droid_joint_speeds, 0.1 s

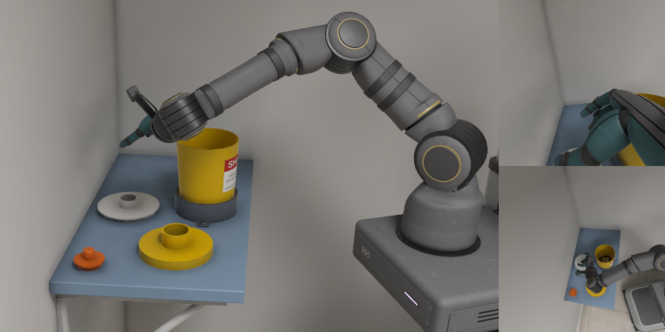R joints 51 46 53 87 78 -85 -3, 544 -300 178, 57 -56 -61, -67 -74 6, 42, tips 13 2 105, 13 76 105, 5 37 62. Torso joints 489. Base. Camera 776 941 652, -32 -86 -39, -94 33 4

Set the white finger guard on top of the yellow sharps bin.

[-0.18, 0.59, -0.32, -0.36, -0.24, 0.12, 0.43, 0.48, 0.000, 0.000, 0.000, 0.000, 0.000, 0.000, 0.000, 0.000, 0.000, 0.000, 0.000, 0.000, 0.00]
